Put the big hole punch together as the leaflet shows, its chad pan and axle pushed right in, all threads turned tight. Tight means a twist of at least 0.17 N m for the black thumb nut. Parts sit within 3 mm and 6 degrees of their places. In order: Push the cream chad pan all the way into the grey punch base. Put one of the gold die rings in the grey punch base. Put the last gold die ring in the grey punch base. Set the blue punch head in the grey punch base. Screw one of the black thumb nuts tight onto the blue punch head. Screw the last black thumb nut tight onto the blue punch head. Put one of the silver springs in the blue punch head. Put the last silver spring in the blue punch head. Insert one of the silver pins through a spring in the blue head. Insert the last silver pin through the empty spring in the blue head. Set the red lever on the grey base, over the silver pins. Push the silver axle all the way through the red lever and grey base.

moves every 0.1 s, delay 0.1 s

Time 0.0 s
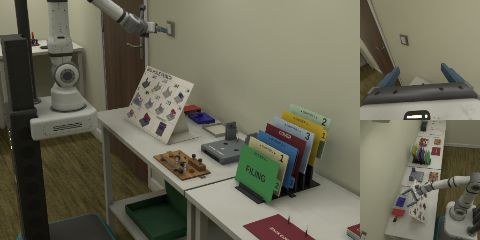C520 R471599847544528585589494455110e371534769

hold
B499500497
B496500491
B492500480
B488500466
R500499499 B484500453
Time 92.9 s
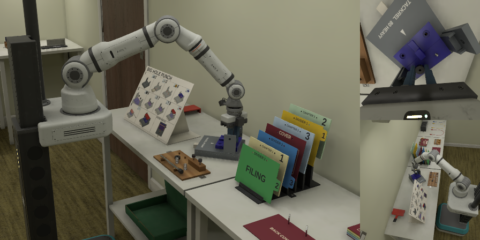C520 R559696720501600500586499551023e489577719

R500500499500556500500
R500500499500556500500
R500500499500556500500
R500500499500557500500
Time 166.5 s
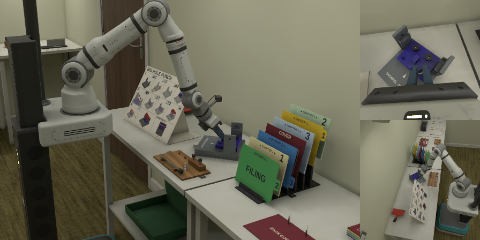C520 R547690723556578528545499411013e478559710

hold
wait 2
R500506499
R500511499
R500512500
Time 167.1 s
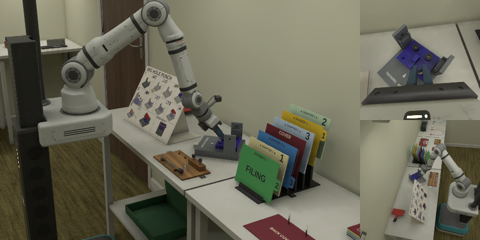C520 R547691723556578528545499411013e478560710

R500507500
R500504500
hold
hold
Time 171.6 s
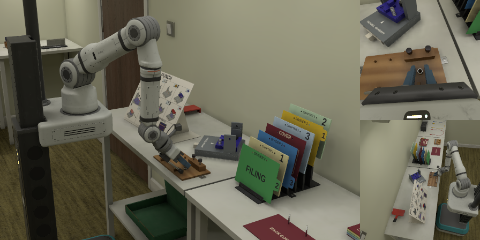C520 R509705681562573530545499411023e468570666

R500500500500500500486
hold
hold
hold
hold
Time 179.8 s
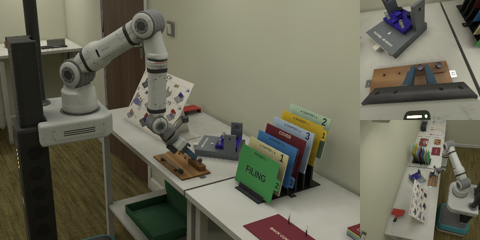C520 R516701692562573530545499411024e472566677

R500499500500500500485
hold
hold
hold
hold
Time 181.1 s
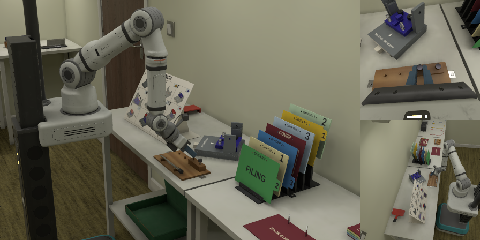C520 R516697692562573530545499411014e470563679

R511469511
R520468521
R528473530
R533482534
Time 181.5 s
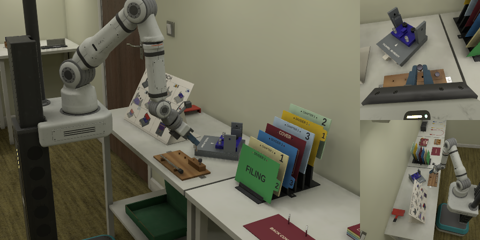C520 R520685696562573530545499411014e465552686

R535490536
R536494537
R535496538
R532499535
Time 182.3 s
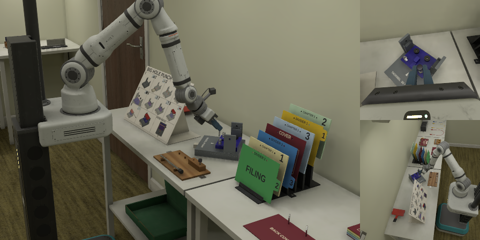C520 R544681721562573530545499411014e472553708

hold
hold
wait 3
R500505500
R500511500
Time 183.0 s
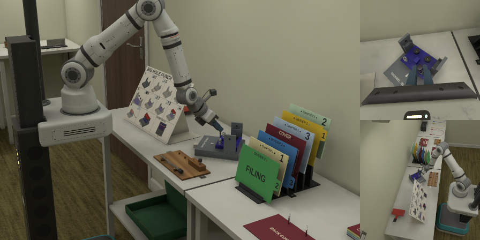C520 R545682722562572531545499411014e473554708

R500517500
R500517500
R500514500
R500509500
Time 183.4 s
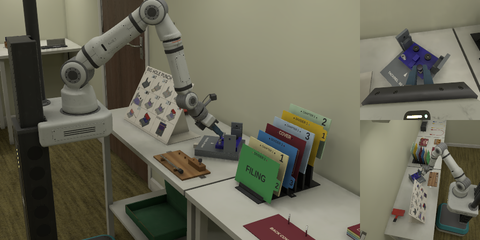C520 R545688722562572531545499411014e477558707

R499506500
R500505500
R500503500
hold
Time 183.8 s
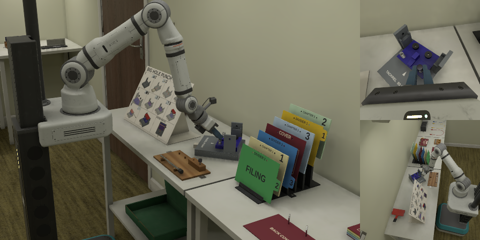C520 R545691722562572531545499411014e479561707

hold
R500502499
R500504499500500500510
R500504500500500500509
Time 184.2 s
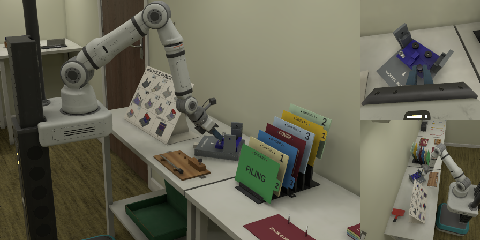C520 R545692721562572531545499411014e479562707

hold
hold
hold
hold
R499486498500500499500
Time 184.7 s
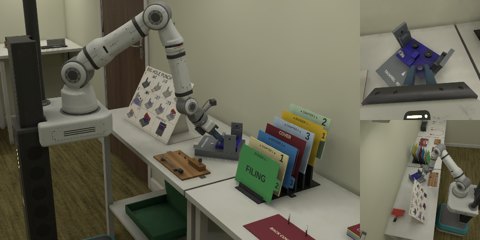C520 R545693722562572531545499411023e480562707

R497474494500501498500
R489473479500502497500
R480482464499504496500
R475491453499505496500
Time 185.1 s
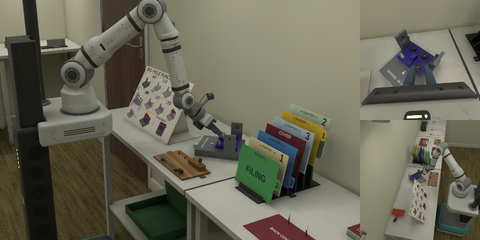C520 R542684716565571529543498410023e475556705

R474496451499506497503
R473501451500509500500
R473504451500511502500
R474508453501512504500
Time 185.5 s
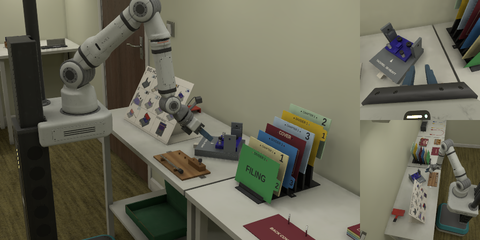C520 R531683696569569522533496406026e469553693

R476513457501511504500
R483519470501508504500
R491522484501504503500
R497516495
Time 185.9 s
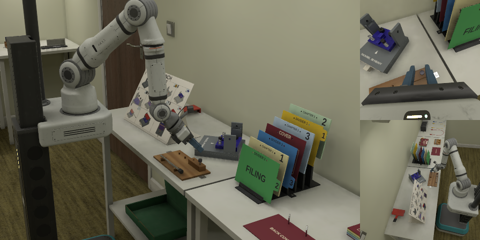C520 R522689681568572514521499402026e466555682

hold
hold
hold
hold
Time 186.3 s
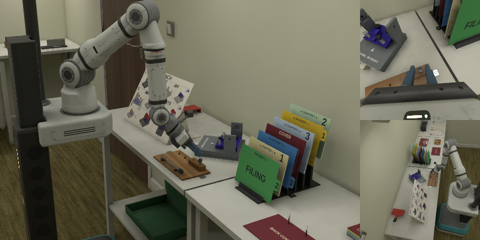C520 R522692681567573514521499402026e468558680

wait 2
R500507500
R500515500
R500517500
R500514500500501500500
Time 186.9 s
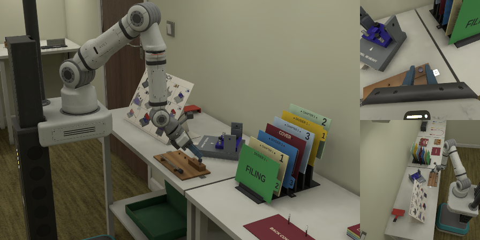C520 R522695681567573514521499402026e469561679

R500511500
R500510500
hold
hold
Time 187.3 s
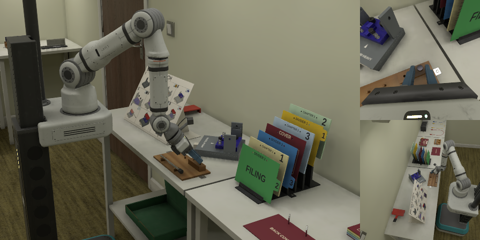C520 R522700681567573513520499402026e472565678

hold
R500500500500500500483
hold
hold
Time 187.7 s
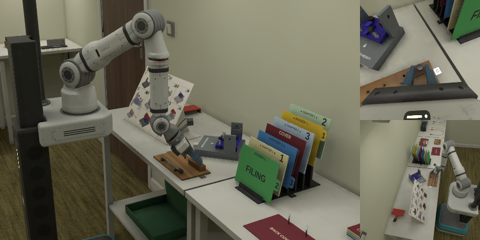C520 R522700681567573513520499402026e473566678

hold
hold
hold
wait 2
R500490500
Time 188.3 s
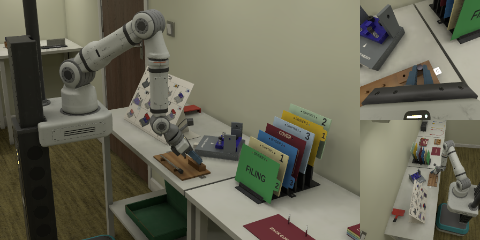C520 R522700681567573513520499402014e473566678

R500480500
R501472502500499499500
R502470506500498499500
R509468518500495498500
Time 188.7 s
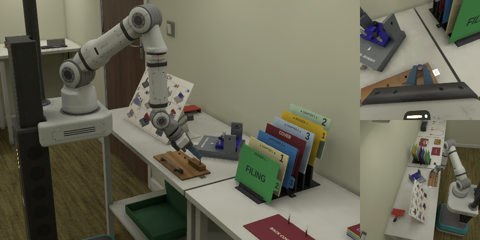C520 R522694681568572513520499402014e469560680

R515468532501491498500
R520473543501488498500
R522479547501487499500
R523485549501487500500
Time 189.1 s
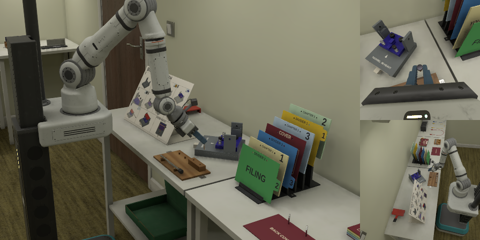C520 R527682692567571521531499405014e465551689

R523488549501487500500
R523490550500487499500
R523492550500487499500
R523494550500488499500
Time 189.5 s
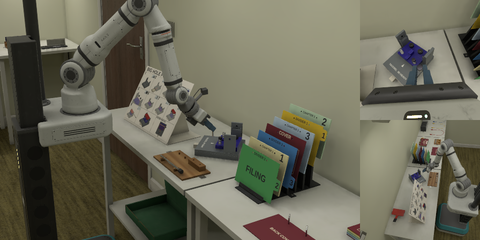C520 R538676715562570534549499413014e468549703

R523497550499488500500
R522503548499489500500
R520509544499490501500
R513516530500493501500
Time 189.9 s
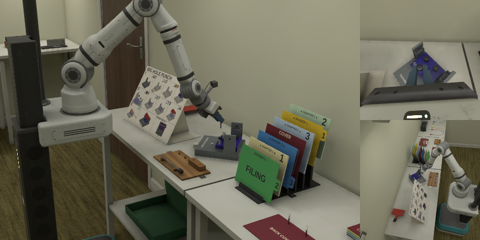C520 R547675732556571542561498421014e471551711

R506519515500496502500
R501514504
hold
hold
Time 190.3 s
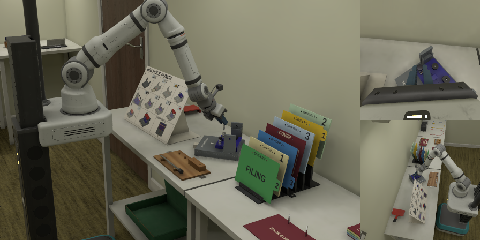C520 R550682741552572546567499426014e477558715

hold
R500500499
hold
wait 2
R500505500
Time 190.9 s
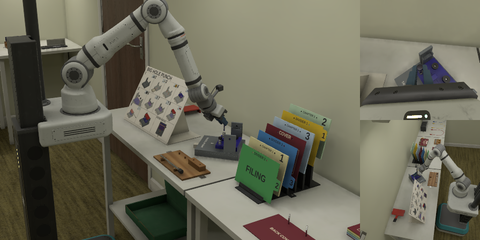C520 R550682741552572546567499425014e477558715

R500511500
R500517500
R500518500
R500514500
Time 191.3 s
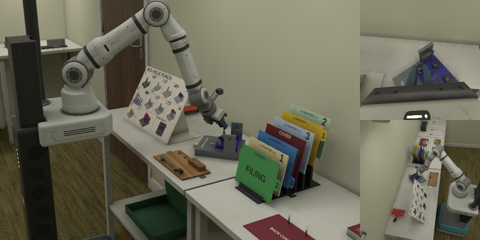C520 R550687741552572546567499425014e479561715

R500509500
R500506500
R500505500
R500503500
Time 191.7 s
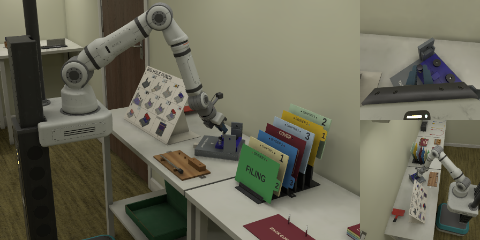C520 R551691741552572546567499425014e481564715

hold
hold
R499502500
R500504500500500500510
R500504500500500500509
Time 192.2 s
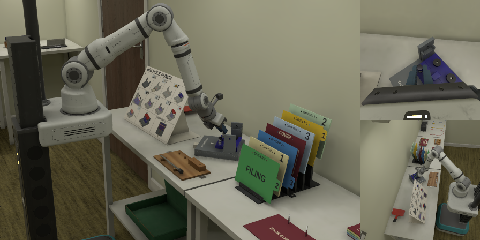C520 R551691741552572546567499425014e482565715

hold
hold
hold
hold
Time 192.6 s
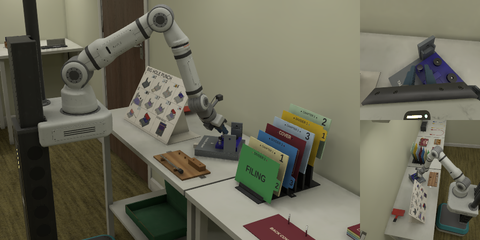C520 R551693741552572546567499425023e482566715

R500485501499499499500
R500472504499496498500
R499467514498490495500
R499474524497484494504
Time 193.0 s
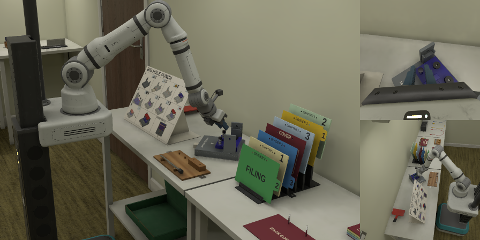C520 R551685742552572547569497428023e480562715

R500482532497481494500
R500487535497481494507
R499491536497481494500
R499493536496481495506
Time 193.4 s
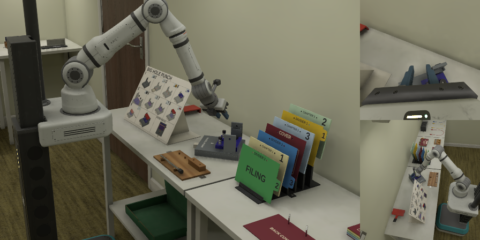C520 R550678755545570556584487448031e477558720

R498496536496481495500
R499496535497481494505
R498497535497481494500
R498498535496481494505
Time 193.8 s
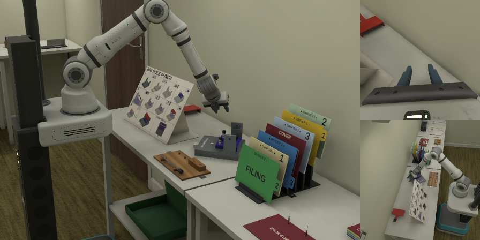C520 R550677769534570562594478473042e477559726

R498499535496481494500
R497499535496481494505
R496499534496481494500
R495499534496482494505
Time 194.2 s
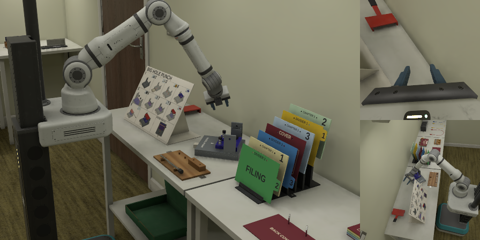C520 R549676783523572565595469500052e478562733

R494499534496482494500
R492499533496482494505
R491499532495481494500
R489499532495481494505
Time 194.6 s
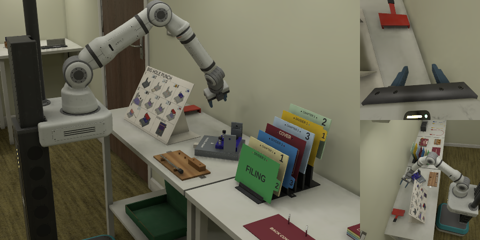C520 R547676797512575565589462526062e479565740

R488499532495481494500
R487499531495482494505
R486499530495482494500
R484500530495482494505
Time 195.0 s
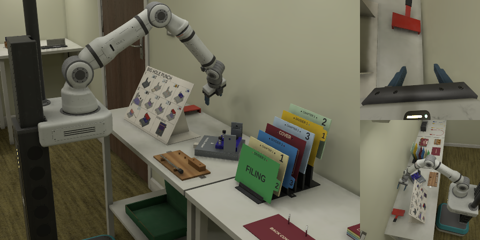C520 R542676810502579561575458551072e478567748

R483500529495482494500
R482500528494482494506
R481499527494482493500
R480499526494482493504
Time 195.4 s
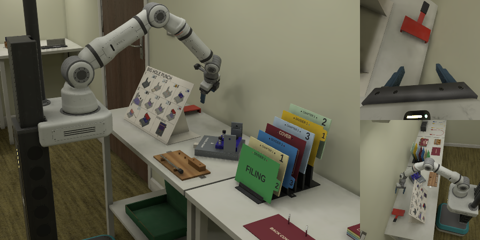C520 R535676822494584554556458572083e475568756

R479499525494482494500
R478499525494482494500
R477500524493482494500
R477500523493482494500
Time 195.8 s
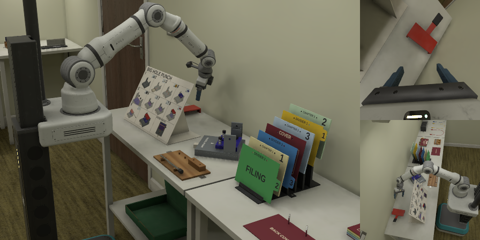C520 R527676832490589544532461586087e471569764

R477501523493482494500
R478503523494482493500
R477505523493482493500
R477506522493483493500
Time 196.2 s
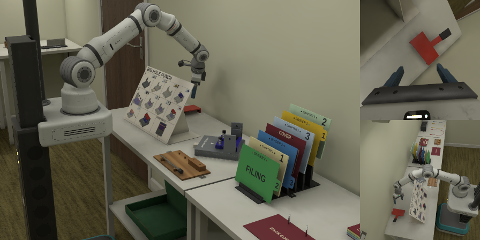C520 R517677843489595530502470595087e464571775

R478508522493483493500
R479512521493483493500
R480517520492483493500
R482522518491483493500
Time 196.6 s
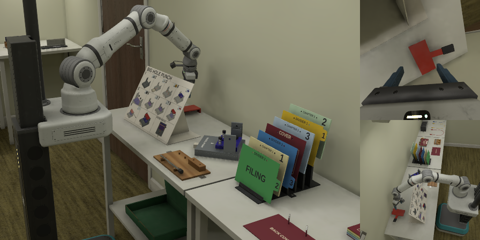C520 R509681851492598519479479596087e460574782

R486528514491483493500
R490533509491485493500
R494533504492488495500
R497529501494492496500
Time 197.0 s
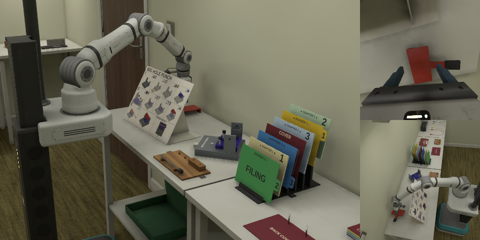C520 R504692856499600505457495590087e457583791

R500517500497495498500
R500506500499498499500
hold
hold
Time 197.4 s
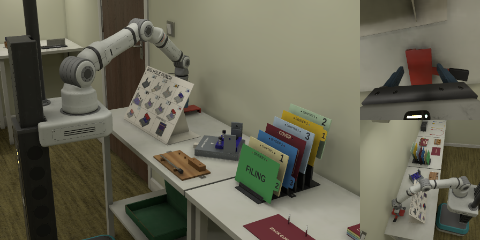C520 R504698857501600501452500588087e456590794

R500500500
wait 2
R500508500
R500515500
R500517499
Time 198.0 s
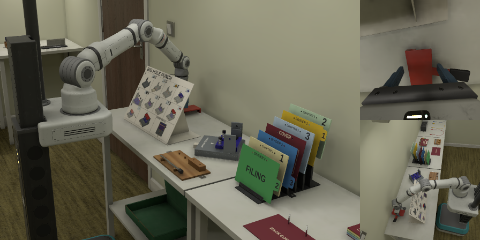C520 R504702857501600501452500588087e456592795

R501513500
R500511500
R500510500
hold
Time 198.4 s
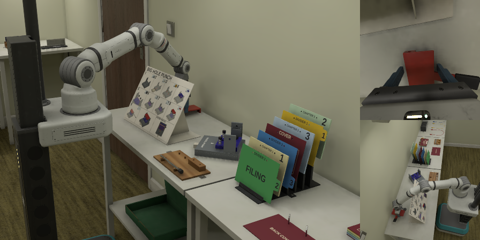C520 R504706857501600501452500588087e457595795

hold
hold
hold
R500500500500500500476
hold
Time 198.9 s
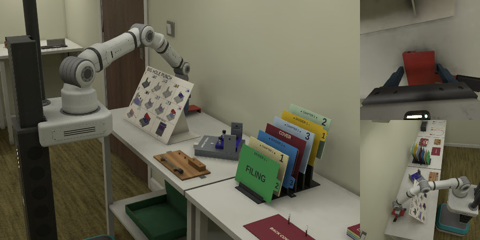C520 R504707857501600501452500588087e457596795

hold
hold
hold
hold
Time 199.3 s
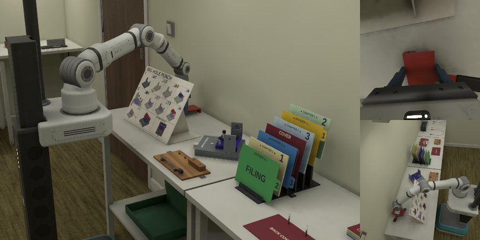C520 R504707857501600501452500588074e457596795

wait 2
R500485500500500499500
R500469500501500499500
R501452500503500498500
R502444497504501498500
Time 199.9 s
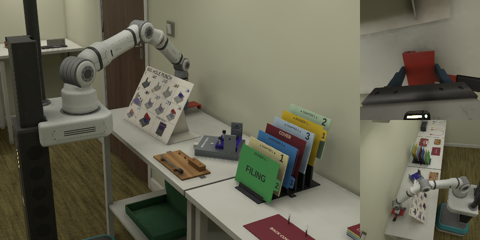C520 R504700857502600501452500588074e456592795

R505440496504501497500
R506440493504502497500
R508442489504502497500
R510444484504503497500
